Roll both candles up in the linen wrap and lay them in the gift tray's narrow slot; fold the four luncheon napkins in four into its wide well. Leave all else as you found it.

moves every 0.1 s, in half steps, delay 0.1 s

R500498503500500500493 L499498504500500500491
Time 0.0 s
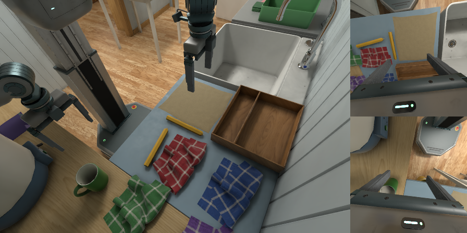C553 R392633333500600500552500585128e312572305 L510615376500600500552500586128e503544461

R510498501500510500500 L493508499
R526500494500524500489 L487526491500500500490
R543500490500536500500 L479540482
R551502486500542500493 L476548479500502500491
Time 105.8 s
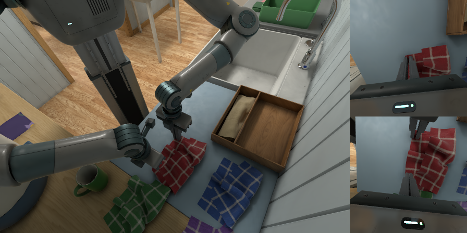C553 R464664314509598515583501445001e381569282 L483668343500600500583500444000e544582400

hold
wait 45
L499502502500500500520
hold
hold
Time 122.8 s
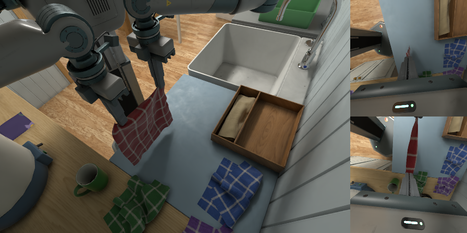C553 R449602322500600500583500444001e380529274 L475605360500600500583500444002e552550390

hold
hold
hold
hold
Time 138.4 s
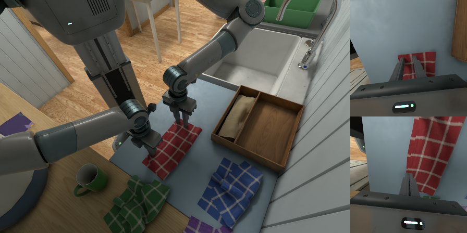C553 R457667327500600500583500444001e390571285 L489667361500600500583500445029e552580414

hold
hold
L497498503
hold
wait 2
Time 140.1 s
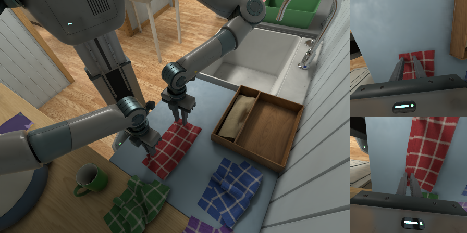C553 R457660325500600500583500444011e389567283 L488662361500600500583500445029e553578413

R496446489 L499460502e509476489
R496446489 L497460500
R499448489 L497460500
R498462493 L499472502
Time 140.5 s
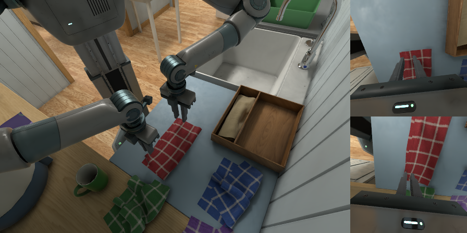C553 R457651323500600500583500444011e387561280 L488656361500600500583500445029e554574412

L499484502
hold
hold
hold
R495498485500500500504
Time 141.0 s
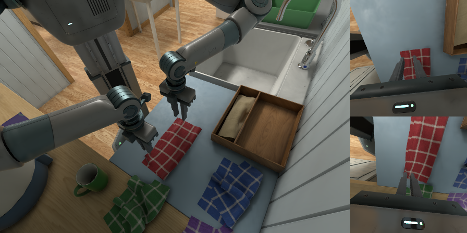C553 R457649322500600500583500444011e387559280 L488654361500600500583500445029e555574412

R489498470500500500507
R485498456
R482500453500500500503
R484498454
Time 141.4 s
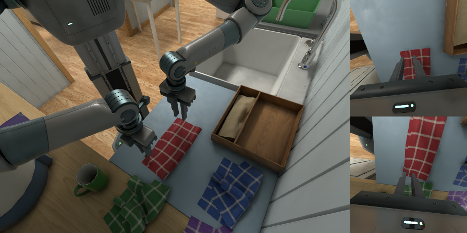C553 R456649317500600500583500444021e383558278 L488654361500600500583500445029e555574412

R484498454500500500503
R485498453
R485498456e475484492
R489498470
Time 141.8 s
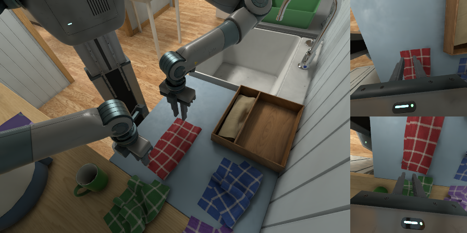C553 R453649309500600500583501444024e378556277 L488654361500600500583500445029e555574412

R495498485
hold
hold
hold
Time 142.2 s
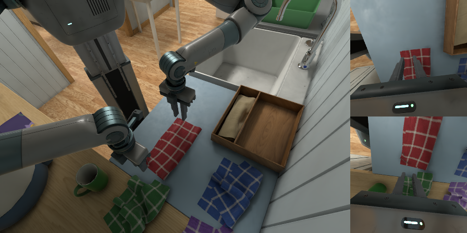C553 R452649306500600500583501444024e377555277 L488654361500600500583500445029e555574412

R486496485 L493498486500484500500
R475492468500500500503 L486500470500468500503
R467490453 L481500457500456500500
R465490449 L481500455501454498500
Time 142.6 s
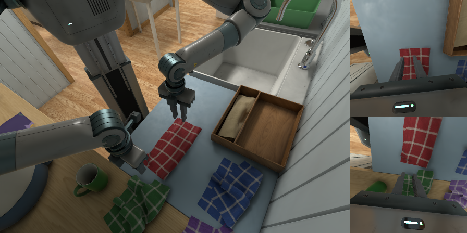C553 R449648302500600500583501444027e373554276 L487654357500600500590500457032e553576409

R462490449 L483500456500452497500
R464488450 L486502459498452499500
R464488450 L486502461498452499500
R467488450 L486502464500452500500
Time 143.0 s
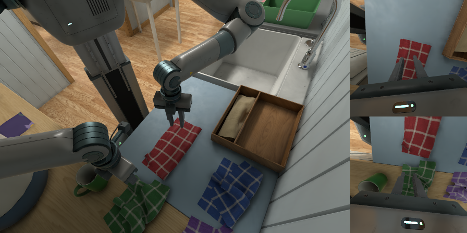C553 R443647293500600501583501444027e365551275 L484655350500600500599500484032e548580404

R467490450 L486502464500452500503
R465490449500500500503 L486504467500452500500
R464490450 L488504468497452500500
R464488450 L488504471497452500500e479516482
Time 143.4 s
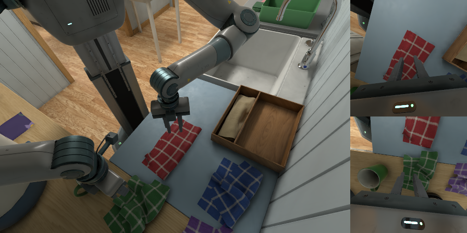C553 R438645284500600501583501445030e358549275 L482655344500600501599500512035e544583401

R465488452 L489506472498454499500
R468490454e472482499 L490506475500454500500
R478492468 L491508477500452500500
L491506479498452499503
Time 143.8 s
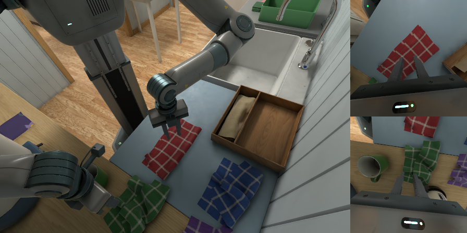C553 R432644276500600501583501444030e352547275 L480657339500600501592500539035e540586398

L494506482498452499500
L493508486498452499500
L495508488499452502500
L495510490499452502500
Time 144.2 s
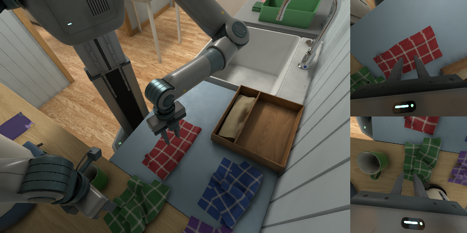C553 R432644275500600501583501444030e352546275 L479658336500600501577499564038e536590397

L495510493500452500500
L497510495498456499500
L497512497498468499500
R499498502 L498516499
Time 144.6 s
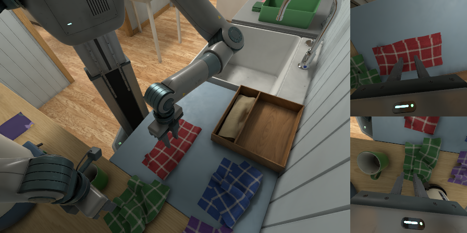C553 R432644275500600501583501444030e352546275 L478660334500600500558499581038e534594398

L499522502
L499528502
L499532502
L500532500e494506500
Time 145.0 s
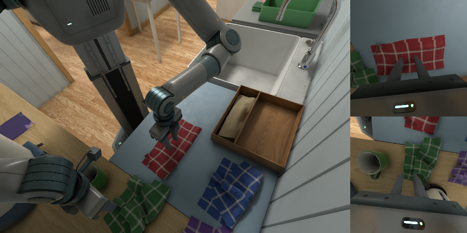C553 R432644275500600501583501444030e352546275 L478665334501600500556499583038e532597399

hold
L502510501
hold
hold
L500500503
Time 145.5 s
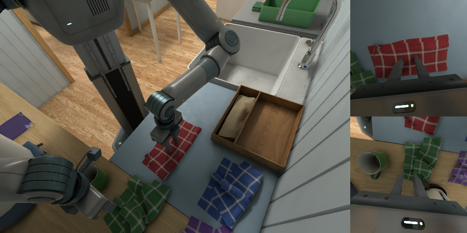C553 R432644275500600501583501444030e352546275 L478668334500600500556500583038e532597399

hold
R502498504
hold
R502498504
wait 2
L500500503500500500496
hold
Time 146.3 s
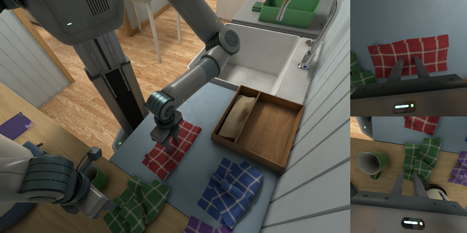C553 R432644275500600501583501444030e352546275 L478668334500600500556500583038e532597399

hold
hold
L500500503500500500495
hold
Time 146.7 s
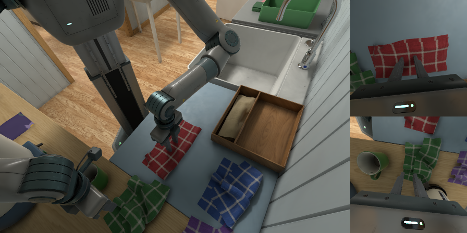C553 R432644275500600501583501444030e352546275 L478668334500600500556500583030e532597399

hold
hold
L500500503500500500495
hold
hold
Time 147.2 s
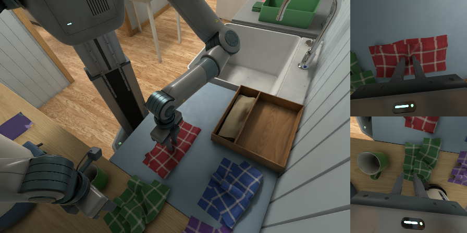C553 R432644275500600501583501444030e352546275 L478668334500600500556500583025e532597399

hold
L500500503500500500496
hold
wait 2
L500500503500500500495
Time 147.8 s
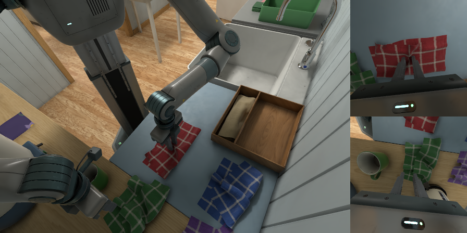C553 R432644275500600501583501444030e352546275 L478668334500600500556500583021e532597399

hold
hold
hold
L500500503500500500495
hold
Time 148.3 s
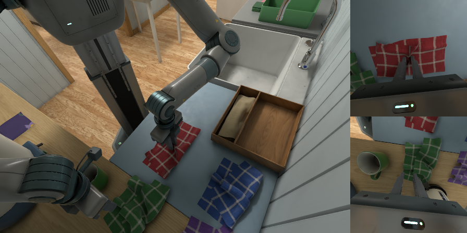C553 R432644275500600501583501444030e352546275 L478668334500600500556500583012e532597399

hold
hold
L500500503500500500497
L500500503500500500497
hold
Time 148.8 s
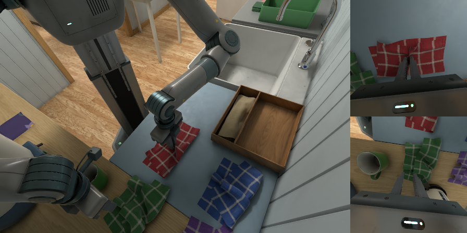C553 R432644275500600501583501444030e352546275 L478668334500600500556500583010e532597399

hold
L499500502500500500497
hold
hold
hold
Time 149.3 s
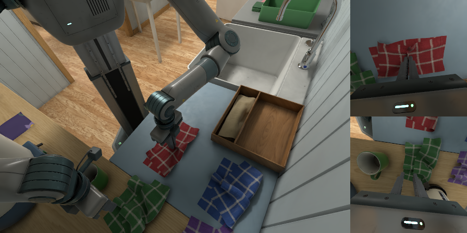C553 R432644275500600501583501444030e352546275 L478668334500600500556499583004e532597399

L500500503500500500497
hold
hold
hold
hold
L500500503500500500504
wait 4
L500500503500500500510
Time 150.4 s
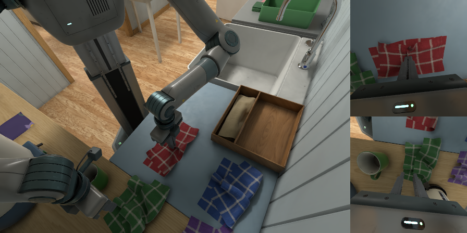C553 R432644275500600501583501444030e352546275 L478668334501600500556499583002e532597399

L500500503500500500506
hold
hold
L500500503500500500504
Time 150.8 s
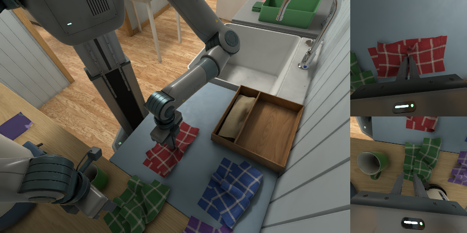C553 R432644275500600501583501444030e352546275 L478668334500600500556499583006e532597399

hold
hold
hold
L500500503500500500506
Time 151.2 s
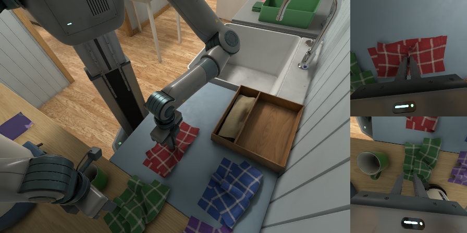C553 R432644275500600501583501444030e352546275 L478668334500600501556499583010e532597399

hold
hold
hold
L500500500499500502505
hold
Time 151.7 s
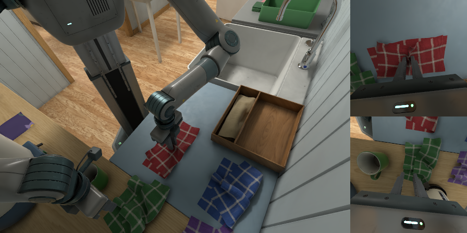C553 R432644275500600501583501444030e352546275 L478668334500600501556499583021e532597399

L499500502500500500506
L500500503
hold
hold
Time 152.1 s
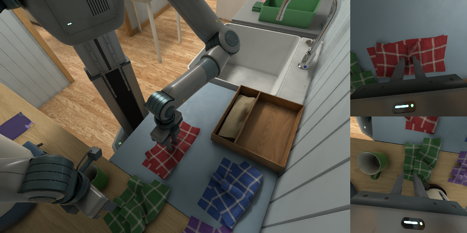C553 R432644275500600501583501444030e352546275 L478668334500600501556499583027e532597399

L500500503500500500505
hold
L500500503500500500506
hold
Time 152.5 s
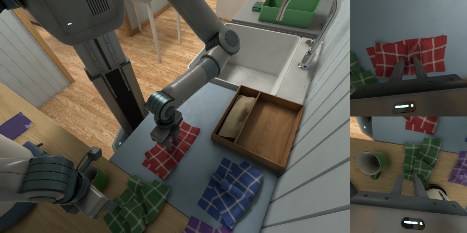C553 R432644275500600501583501444030e352546275 L478668334500600501556499583037e532597399

hold
hold
L499500502500500500505
hold
hold
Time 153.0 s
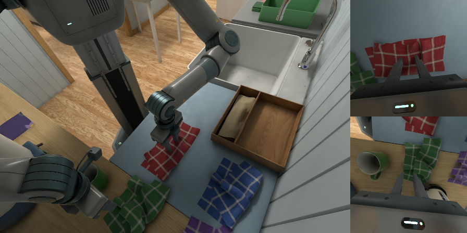C553 R432644275500600501583501444030e352546275 L478668334500600500556499583042e532597399

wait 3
L500502503
L499504502
L499506502
L499508502
hold
hold
L500508503500500500495
hold
hold
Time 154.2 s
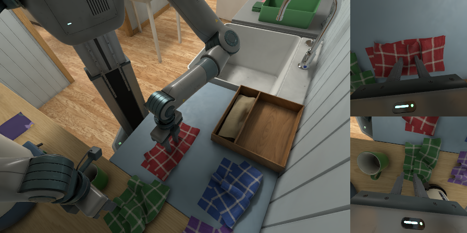C553 R432644275500600501583501444030e352546275 L478668334500600500556500583037e532597399

hold
L500508503500500500496
hold
L502508504500500500495
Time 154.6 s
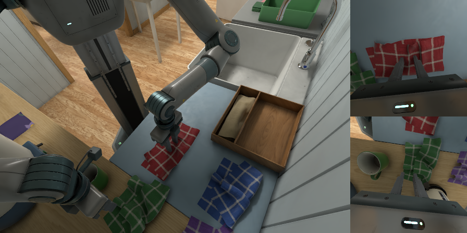C553 R432644275500600501583501444030e352546275 L478668334500600500556500583034e532597399

hold
L502508504500500500495
hold
L500508503500500500495
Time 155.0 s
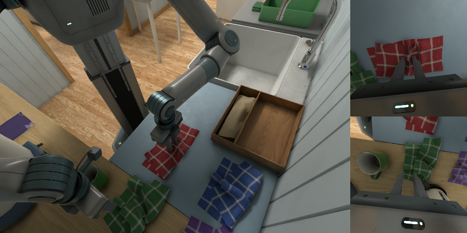C553 R432644275500600501583501444030e352546275 L478668334500600500556500583025e532597399

hold
L500508503500500500495
hold
L502508504500500500495
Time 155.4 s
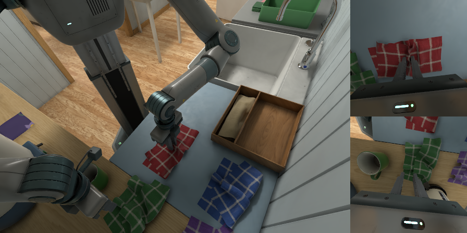C553 R432644275500600501583501444030e352546275 L478668334500600500556500583016e532597399

hold
L502508504500500500496
hold
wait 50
L502508504500500500494
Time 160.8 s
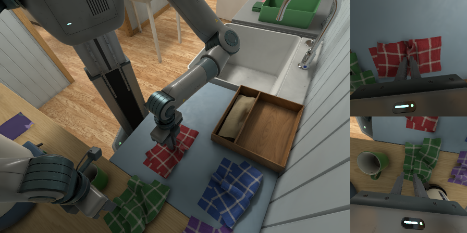C553 R432644275500600501583501444030e352546275 L478668334500600500556500583011e532597399

L502508504500500500494
L502508504500500500495
L502508504501500498495
L502508504501500498495
hold
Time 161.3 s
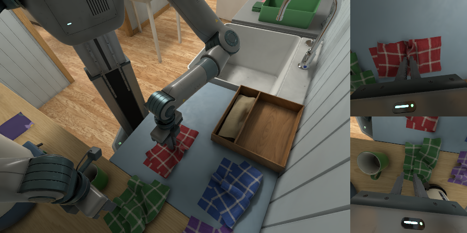C553 R432644275500600501583501444030e352546275 L478668334500600500556500583010e532597399

L502508504500500500500
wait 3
L502506504
L502502504
L502500504
L502498504
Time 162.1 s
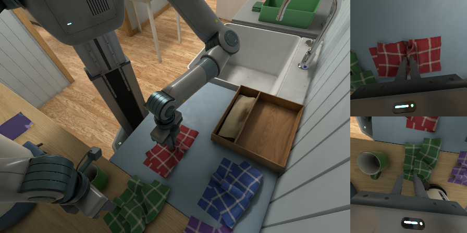C553 R432644275500600501583501444030e352546275 L478668334500600500556500583010e532597399

hold
hold
L500498503
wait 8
L502492504
L502482504
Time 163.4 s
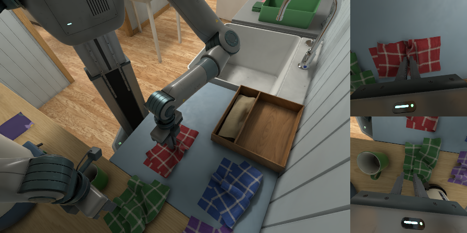C553 R432644275500600501583501444030e352546275 L478667334500600500556500583009e532597399

L500474503
L500470503
L502466501
L502462501
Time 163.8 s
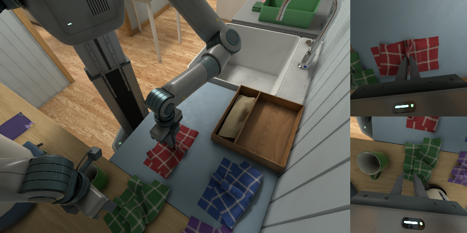C553 R432644275500600501583501444030e352546275 L478663334500600500556500583009e533595399

L503458500
L503456500
L504452498
L507450498e513474485
